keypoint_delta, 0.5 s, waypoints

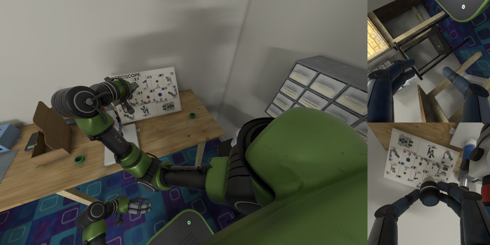R -233 308 443, -17 63 75, -80 36 -48, 28, tips 0 -22 144, 12 23 146, -12 23 146. L -185 759 140, 91 40 12, -40 75 53, 51, tips 0 34 146, 12 -33 147, -12 -33 147. Base. Camera 1401, 0 73 68, 100 0 0

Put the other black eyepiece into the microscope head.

R473479370399473487442471486t500520493i500483494m500485495 L500500500500500500500500500t500500500i500500500m500500500 B500500500
